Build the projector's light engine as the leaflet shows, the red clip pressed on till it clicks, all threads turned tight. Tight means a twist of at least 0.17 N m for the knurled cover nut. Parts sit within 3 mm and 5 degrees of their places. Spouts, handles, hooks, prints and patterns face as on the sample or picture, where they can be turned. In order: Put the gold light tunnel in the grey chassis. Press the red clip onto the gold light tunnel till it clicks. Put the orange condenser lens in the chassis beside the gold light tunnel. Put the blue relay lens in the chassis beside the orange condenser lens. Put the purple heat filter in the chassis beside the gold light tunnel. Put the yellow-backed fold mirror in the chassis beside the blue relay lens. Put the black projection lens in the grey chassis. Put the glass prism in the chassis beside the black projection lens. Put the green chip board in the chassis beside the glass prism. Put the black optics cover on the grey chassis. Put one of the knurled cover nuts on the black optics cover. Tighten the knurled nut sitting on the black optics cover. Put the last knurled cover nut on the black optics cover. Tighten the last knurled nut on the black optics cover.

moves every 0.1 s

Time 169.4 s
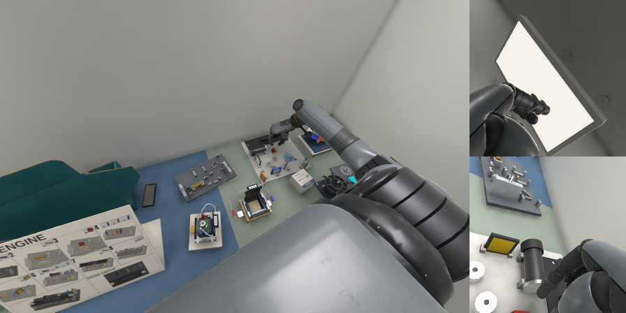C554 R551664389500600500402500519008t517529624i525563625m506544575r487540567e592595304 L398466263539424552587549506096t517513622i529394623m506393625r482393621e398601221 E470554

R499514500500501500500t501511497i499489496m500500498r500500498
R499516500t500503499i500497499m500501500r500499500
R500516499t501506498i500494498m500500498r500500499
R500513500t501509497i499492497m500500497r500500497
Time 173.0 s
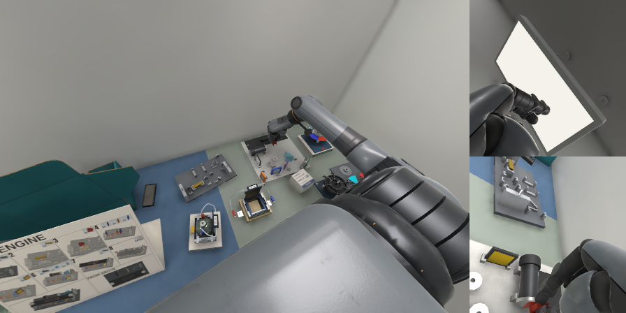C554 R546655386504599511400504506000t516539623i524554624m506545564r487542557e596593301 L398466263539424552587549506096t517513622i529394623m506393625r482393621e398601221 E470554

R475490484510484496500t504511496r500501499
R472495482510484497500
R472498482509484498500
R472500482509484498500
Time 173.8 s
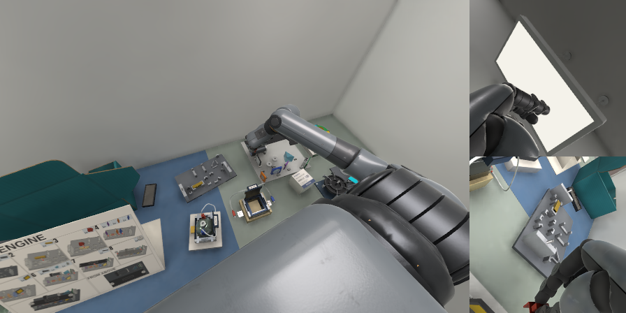C554 R521653371495593538409512459000t516539623i524554624m506545564r486543556e597594297 L398466263539424552587549506096t517513622i529394623m506393625r482393621e399601221 E470554

R469500481505482501500
R469500481503482501500
R468500481502482500500
R468500482500481500500
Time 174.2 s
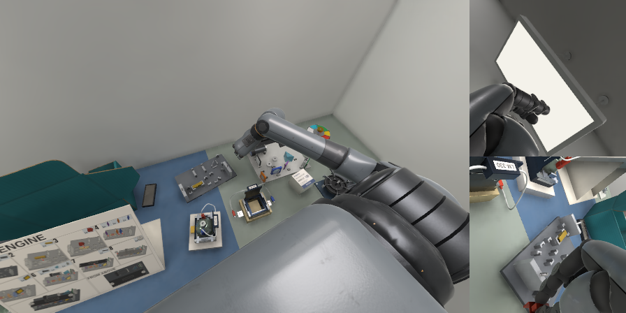C554 R507652363484591539424514437000t516539623i524554624m506545564r486543556e594596300 L398466263539424552587549506096t517513622i529394623m506393625r482393621e398601221 E470554

R468500482499481500500
R467500482498482499500
R468499482497482497500
R468499483495482496500
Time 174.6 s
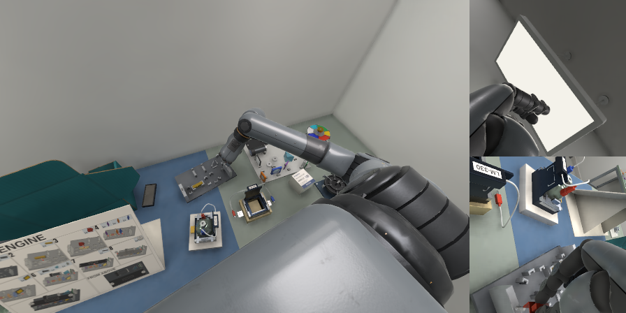C554 R492652354477592530445513418000t516539623i524554624m506545564r486543556e585597308 L398466263539424552587549506096t517513622i529394623m506393625r482393621e398601221 E470554

R469499483494483496500
R469499484494483495500
R470499484494483494500
R470499485494484493500
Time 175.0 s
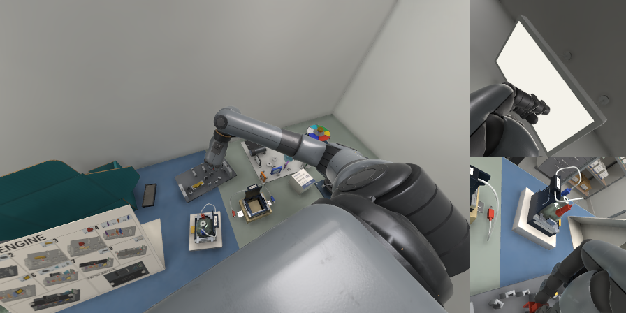C554 R481652348478596518466509406000t516539623i524554624m506545564r486543556e571598317 L398466263539424552587549506096t517513622i529394623m506393625r482393621e398601221 E470554

R470499485495484492500
R470499485495484491500
R470500485495485490500t505511496i499488495
R471503485495485490500
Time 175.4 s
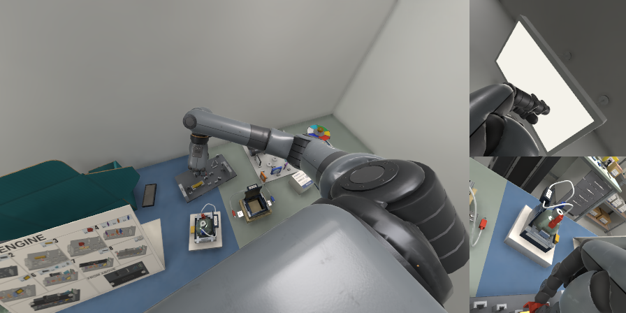C554 R466653340490599505493504400000t517539623i524554624m506545564r486543556e551597324 L398466263539424552587549506096t517513622i529394623m506393625r482393621e399601221 E470554

R473507486496486490500
R481514490498489492500
R489520494499492494500
R495521497
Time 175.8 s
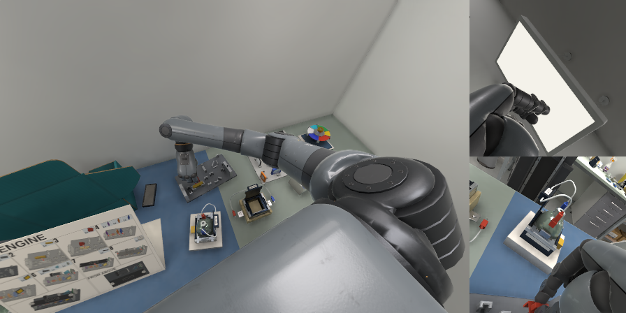C554 R460658336500600501508501400000t517539623i524554624m506545564r486543556e533595324 L398466263539424552587549506096t517513622i529394623m506393625r482393621e399601221 E470554

R499517499500499500500
R501509500
hold
R500500500500500500500
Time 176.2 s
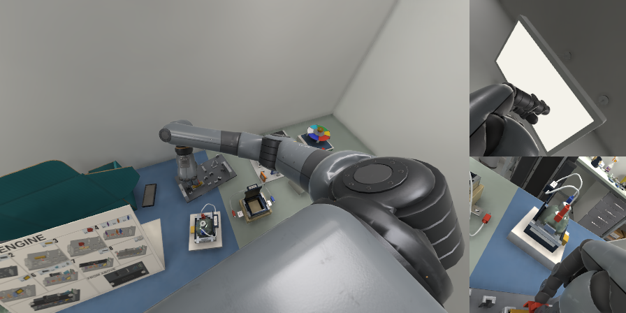C554 R459663335500600501509501400000t517539623i524554624m506545564r486543556e530595323 L398466263539424552587549506096t517513622i529394623m506393625r482393621e398601221 E470554

hold
hold
hold
R500502501498501500500
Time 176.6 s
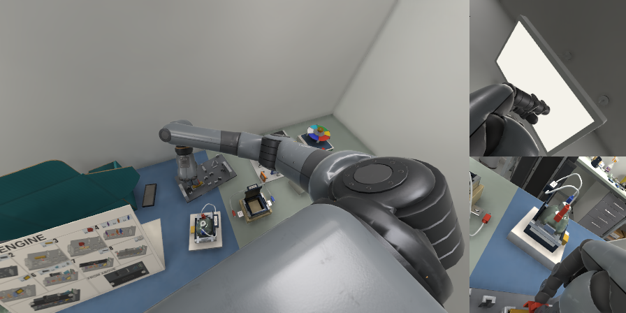C554 R459663335500600500509500400000t517539623i524554624m506545564r486543556e530595323 L398466263539424552587549506096t517513622i529394623m506393625r482393621e399601221 E470554

R500504502496501500500
R500505502497501500500
R500505501
R500505500
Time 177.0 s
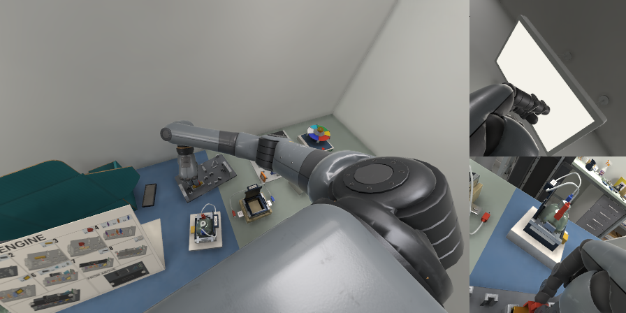C554 R459665336500600497508496400000t517539623i524554624m506545564r486543556e528595323 L398466263539424552587549506096t517513622i529394623m506393625r482393621e399601221 E470554

R500506500
R500500500
hold
hold
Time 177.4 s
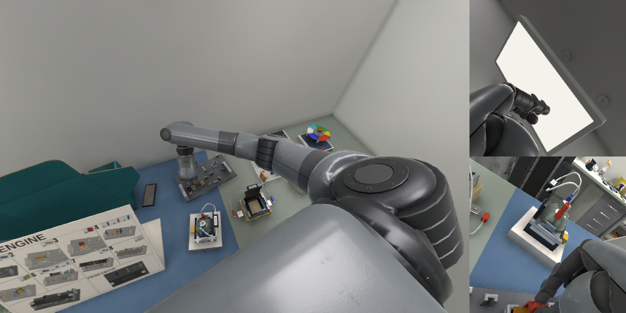C554 R459665336500600497508497400000t517538623i524554624m506545564r486543556e528595323 L398466263539424552587549506096t517513622i529394623m506393625r482393621e399601221 E470554

Rt503512496
R501500500
hold
hold
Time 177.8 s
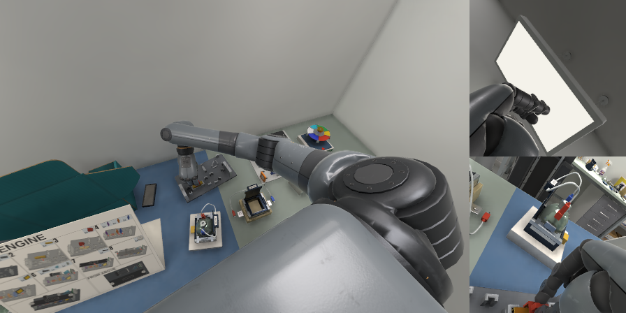C554 R459665336500600497508497400000t517539623i524554624m506545564r486543556e528595323 L398466263539424552587549506096t517513622i529394623m506393625r482393621e398601221 E470554

R500501500500497500500
hold
R499501500500502500500
R500501500500506500500
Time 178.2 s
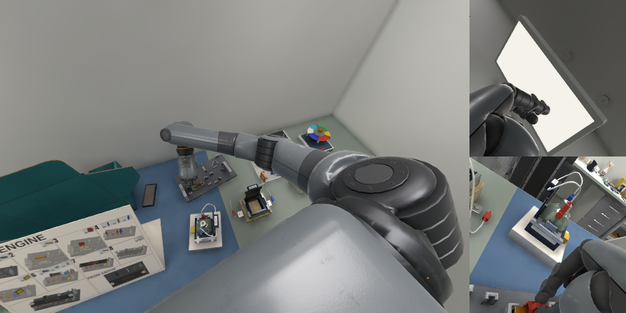C554 R459666336501600496507496400000t517539623i524554624m506545564r486543556e528595323 L398466263539424552587549506096t517513622i529394623m506393625r482393621e399601221 E470554

R501502500500503500500
R501502500500498500500
R500504500
R499505500
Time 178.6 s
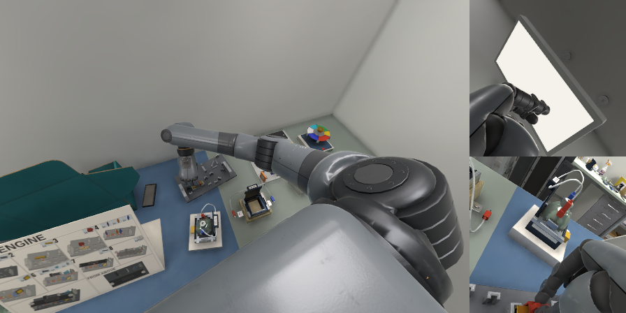C554 R459667336501600496508496400000t517539623i524554624m506545564r486543556e527596322 L398466263539424552587549506096t517513622i529394623m506393625r482393621e398601221 E470554

R499506500
R500505500
R501505500
R501507500
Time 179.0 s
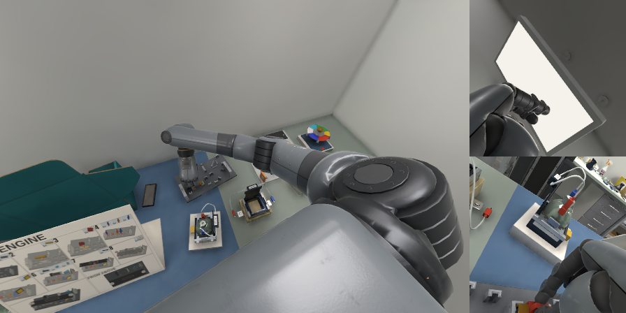C554 R459668336500600496508496400000t517539623i524554624m506545564r486543556e526596322 L398466263539424552587549506096t517513622i529394623m506393625r482393621e398601221 E470554

R500500501
hold
hold
hold
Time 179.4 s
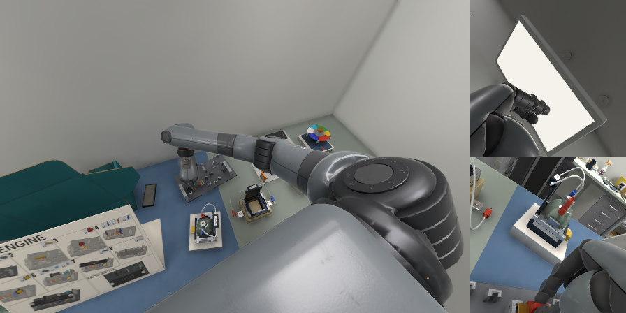C554 R459668336501600496508496400000t517539623i524554624m506545564r486543556e526596322 L398466263539424552587549506096t517513622i529394623m506393625r482393621e399601221 E470554

hold
hold
R500502500
R500504500
R500506500
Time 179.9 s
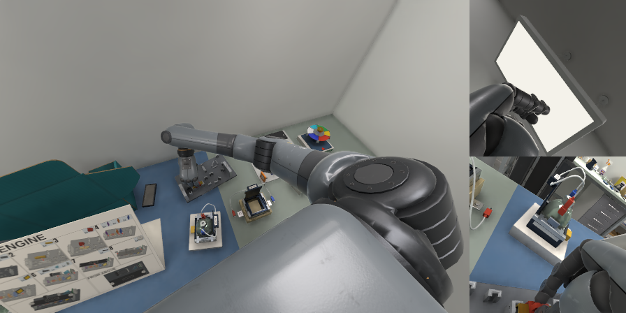C554 R459668336501600496508496400000t517539623i524554624m506545564r486543556e526596322 L398466263539424552587549506096t517513622i529394623m506393625r482393621e398601221 E470554

R500507500
R500509500
R500510501
R500510501t501512496i499489496
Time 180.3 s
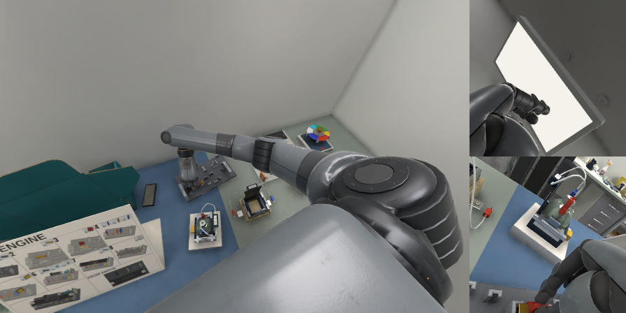C554 R459669336501600496508496400000t517538623i524554624m506545564r486543556e525596322 L398466263539424552587549506096t517513622i529394623m506393625r482393621e398601222 E470554

hold
hold
hold
R500507501
R500504501
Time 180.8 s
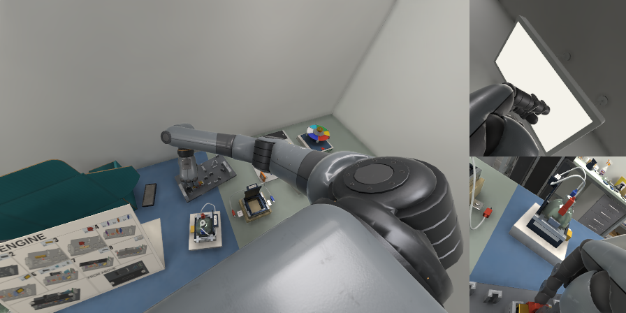C554 R459669336501600496508496400000t516538623i524554624m506545564r486543556e525596322 L398466263539424552587549506096t517513622i529394623m506393625r482393621e398601221 E470554

R500501501
R500499501
R500499500
hold
hold
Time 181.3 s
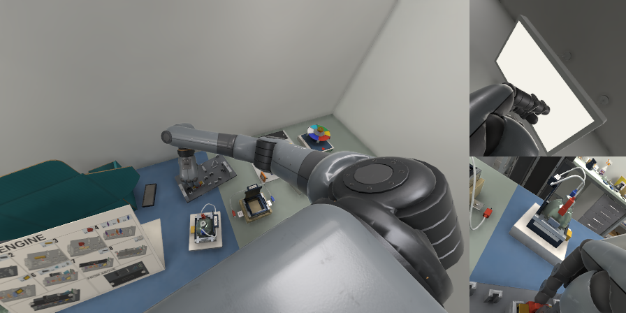C554 R460668336501600496508496400000t516539623i524554624m506545564r486543556e527596322 L398466263539424552587549506096t517513622i529394623m506393625r482393621e398601221 E470554

Rt501506499i499494498
Rt501500500i500501500
Rt500499500
Rt500499500i500502500
Rt500498500i500502500
Rt500497500i500503500
Rt501491500i501509500m500499504r500499504
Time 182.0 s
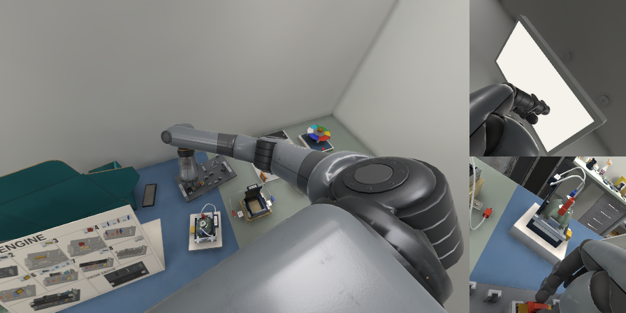C554 R459668336501600497508496400000t516535623i524558625m506545564r486543556e527596322 L398466263539424552587549506096t517513622i529394623m506393625r482393621e399601221 E470554

Rt501489500i501511500m500500506r500497506
Rm500500506r500498507
Rm500500506r500499506
Rm500499505r500500505
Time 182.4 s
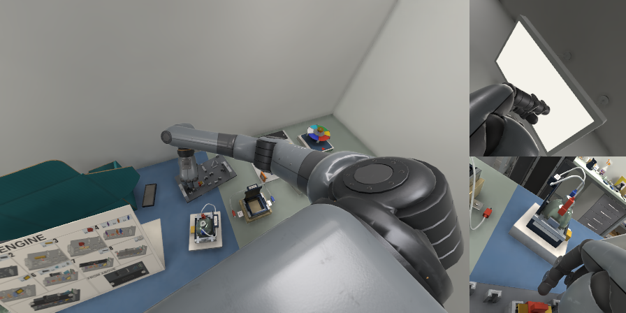C554 R459668336501600497508496400015t517525623i525568625m506545570r487540563e527596322 L398466263539424552587549506096t517513622i529394623m506393625r482393621e399601221 E470554

Rt500499500m500499504
R500499500
R500497500m500500501
R500492500
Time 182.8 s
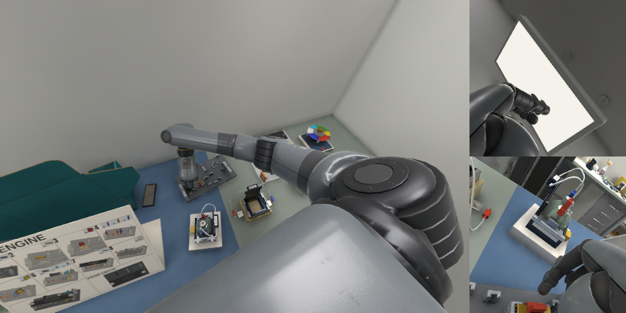C554 R459667336501600497508497400015t516525623i525568625m506544574r487540566e527596322 L398466263539424552587549506096t517513622i529394623m506393625r482393621e399601221 E470554

R500486500
R503478500
R508470501500501501500
R514472502501505503500
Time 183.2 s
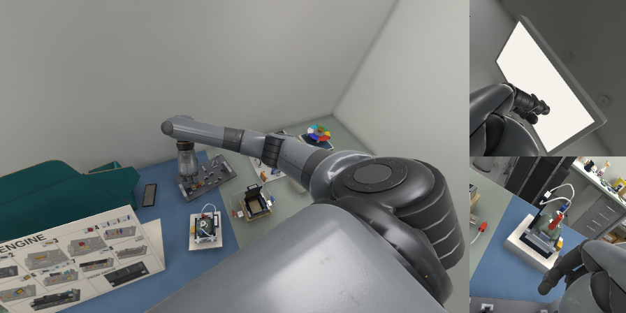C554 R461657336499600497506497400015t516525623i525568625m506544574r487540566e532595324 L398466263539424552587549506096t517513622i529394623m506393625r482393621e399601221 E470554

R520482503502511506500
R524491503502514508500
R526496503503515509500
R526498503504516509500
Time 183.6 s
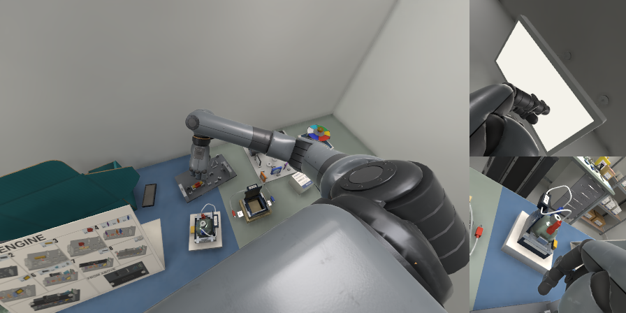C554 R470653338489599502488501401015t516525623i525568625m506544574r487540566e552598322 L398466263539424552587549506096t517513622i529394623m506393625r482393621e398601221 E470554

R526500502504516508500
R526501502504516507500
R526501503504516506500
R527501503504516505500
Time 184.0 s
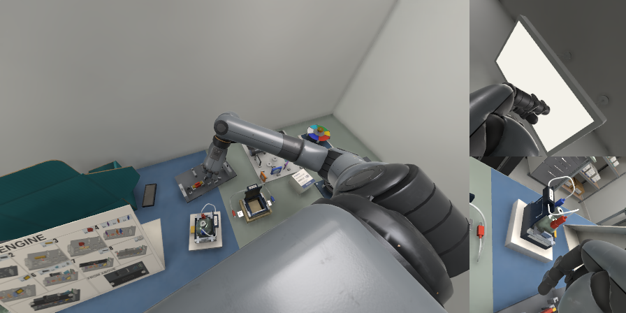C554 R482653340479597514461505408015t516525623i525568625m506544574r487540566e572600315 L398466263539424552587549506096t517513622i529394623m506393625r482393621e398601221 E470554

R528501503504517504500
R528501503504517503500
R527500503503517502500
R527500504502518501500
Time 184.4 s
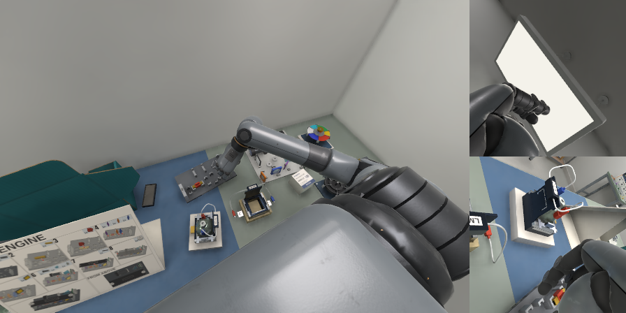C554 R494653342480595524438507422015t516525623i525568625m506544574r487540566e587599304 L398466263539424552587549506096t517513622i529394623m506393625r482393621e398601221 E470554

R527501504501518500500
R528501504500518500500
R528500504499518499500
R527500505497517498500
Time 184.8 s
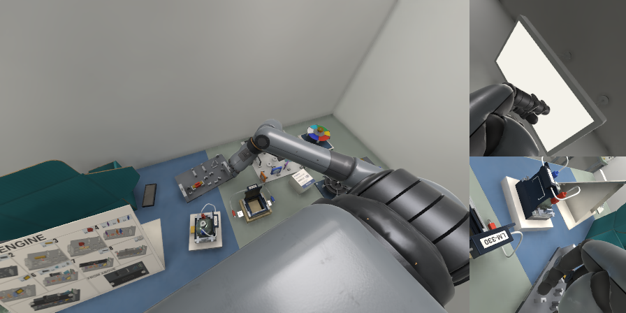C554 R505653344487595528421507439015t516525623i525568625m506544574r487540566e598596295 L398466263539424552587549506096t517513622i529394623m506393625r482393621e398601221 E470554

R526500505495517498500
R526501505494517498500
R526501505494517499500
R525500505493516499500
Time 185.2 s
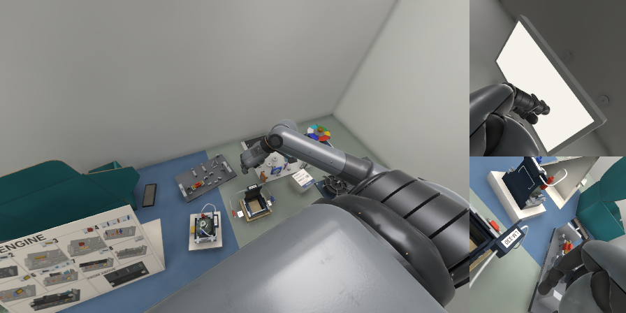C554 R518653346497598520407504463015t516525623i525568625m506544574r487540566e603593288 L398466263539424552587549506096t517513622i529394623m506393625r482393621e399601221 E470554

R525500505492516499500
R525502506491516499500
R524503506491516500500
R521505505491514501500
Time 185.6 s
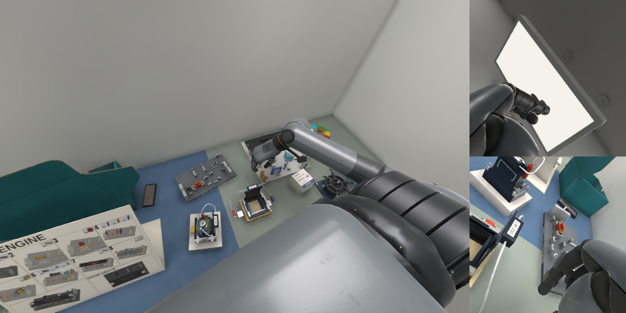C554 R529654348501600507401502486015t516525623i525568625m506544574r487540566e606591284 L398466263539424552587549506096t517513622i529394623m506393625r482393621e398601221 E470554

R516508503492512501500
R510510502495509501500
R505512501497505500500
R501511500
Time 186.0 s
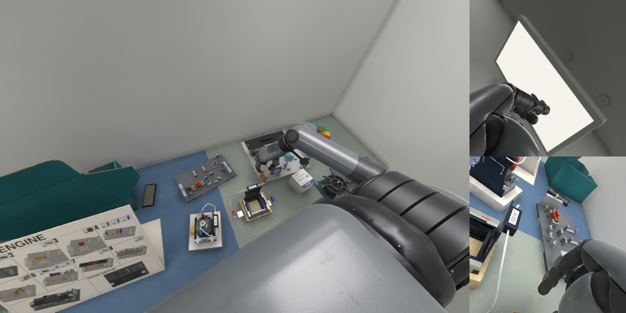C554 R533658349500600500400500497015t516525623i525568625m506544574r487540566e606593282 L398466263539424552587549506096t517513622i529394623m506393625r482393621e398601221 E470554

R499505500500500500500
hold
hold
R500504500t501502500i500498500
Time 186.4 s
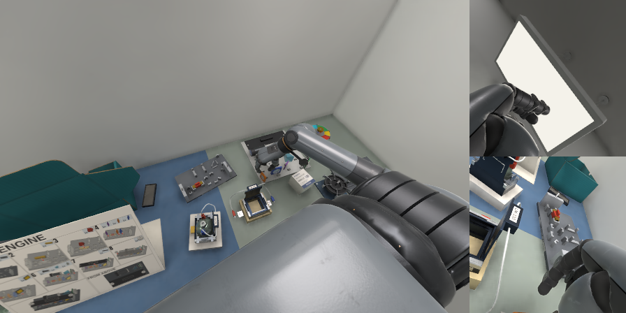C554 R533659349500600500400500497015t516525623i525568625m506544574r487540566e605593282 L398466263539424552587549506096t517513622i529394623m506393625r482393621e398601221 E470554

R500509500t500504500i499496500
R500513500t500504500
R500514500t500504500i500495500
R500514500t500503500
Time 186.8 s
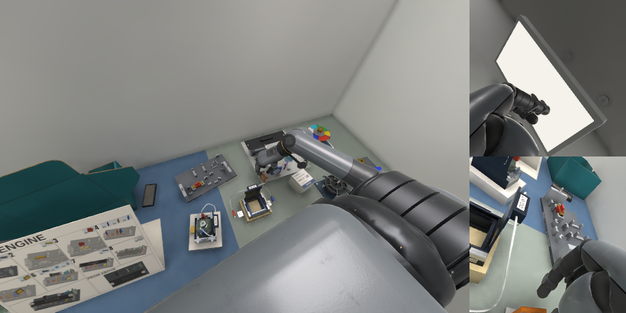C554 R533665349500600500400500497008t517529623i525563625m506544574r487540566e604595282 L398466263539424552587549506096t517513622i529394623m506393625r482393621e398601221 E470554

R500513499t500499500i500499500
R500510500t501508498i500492497m500500499r500500499
R500506500t500501500i500499500m500500501r500500501
R500503500t501505499i500495499m500501500r500499500
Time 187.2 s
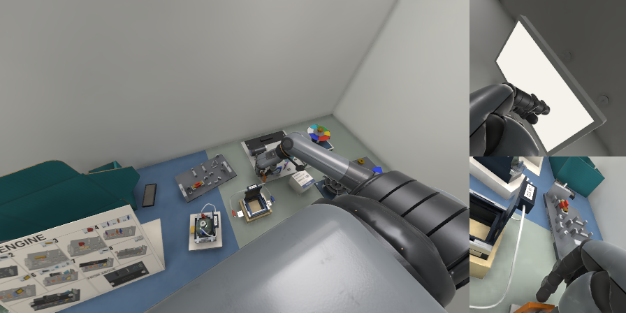C554 R533669349500600500400500497002t517533623i525559624m506544574r487540566e603596282 L398466263539424552587549506096t517513622i529394623m506393625r482393621e398601221 E470554

Rt501511497i499489496m500500498r500500498
Rt499499501i500502501m500500501r500500501
Rt500502500i500499500m500499500r500501500
Rt500494502i501508503m500500501r500500501
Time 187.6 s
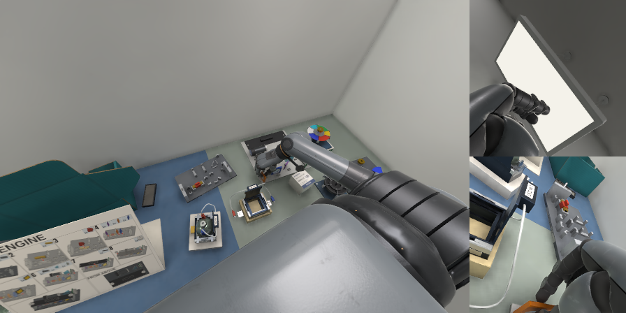C554 R533669349500600500400500497000t517535623i524557624m506544575r487540566e603596282 L398466263539424552587549506096t517513622i529394623m506393625r482393621e398601221 E470554

Rt500499501i500501501
Rt500502501i500498501
Rt500505500i500495500
Rt500506500i500494500
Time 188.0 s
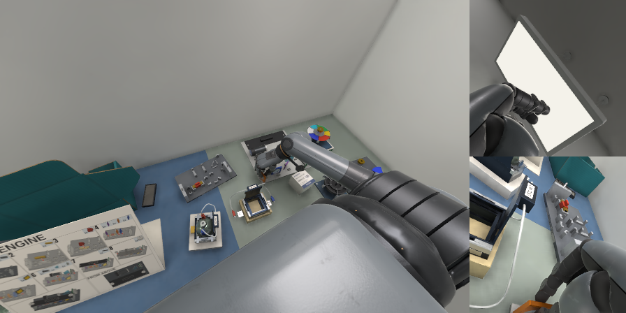C554 R533669349500600500400500497000t517536624i524557625m506544574r487540566e603596282 L398466263539424552587549506096t517513622i529394623m506393625r482393621e398601221 E470554

Rt500505500i500494500
Rt500502499i500497499
Rt501505498i500494497m500500499r500500499
Rt501509496i499490495m500500497r500500497
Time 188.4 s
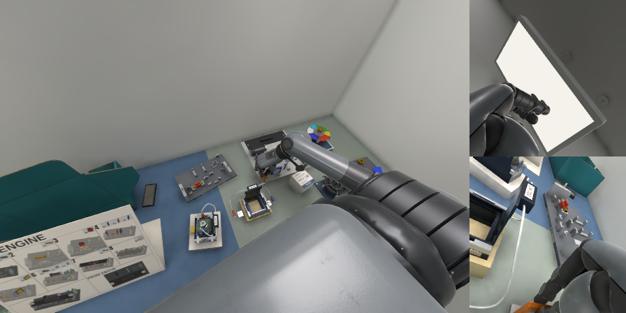C554 R533669349500600500400500497000t517536624i524554626m506544574r487540566e603596282 L398466263539424552587549506096t517513622i529394623m506393625r482393621e399601221 E470554

Rt501512496
Rt502512496i499489495m500500497r500500497
Ri499489496m500500497r500500497
Rm500500497
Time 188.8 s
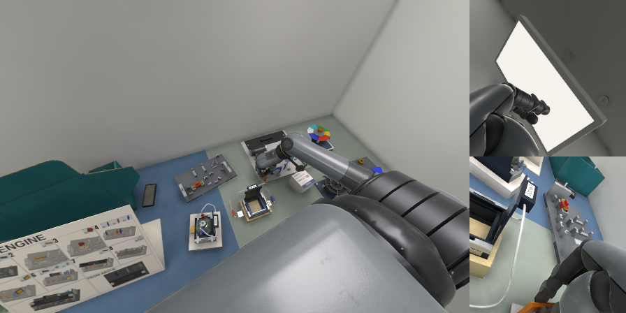C554 R533669349500600500400500497000t516538623i524554625m506544570r487540562e603596282 L398466263539424552587549506096t517513622i529394623m506393625r482393621e398601221 E470554

Rm500500497r500500497
hold
Rm500500497r500501497
hold
hold
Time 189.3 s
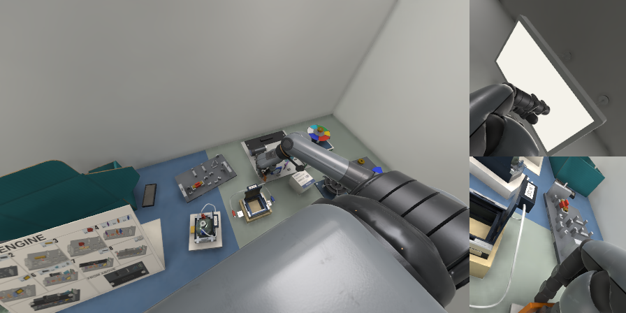C554 R533669349500600500400500497000t516538623i524554625m506544566r487541558e603596282 L398466263539424552587549506096t517513622i529394623m506393625r482393621e398601221 E470554

R500490500m500500497r500501498
R500479500
R498468499502500501500
R494462498503500502500
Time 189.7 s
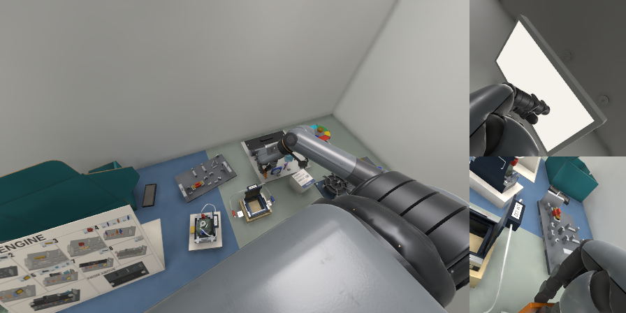C554 R532661349499600501400499497000t516538623i524554625m506544564r487542557e605594281 L398466263539424552587549506096t517513622i529394623m506393625r482393621e399601221 E470554

R478465496508499504500
R462473495513498507500
R451485494513498507500t504511497m500501500r500501500
R446495494511498506500
